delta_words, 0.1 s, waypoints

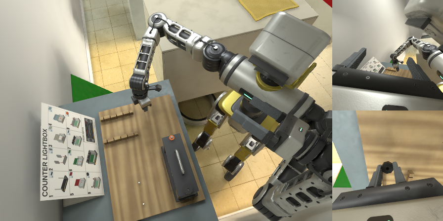R -137 899 490, -1 100 0, 49 0 -87, 28. L 175 414 217, -72 6 69, 61 53 59, 110. Base. Camera 1845, -2 89 46, 100 3 0

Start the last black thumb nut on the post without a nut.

R right 18 up 25 near 26 ccw 10 close 10 L tipaway 0 B500500500
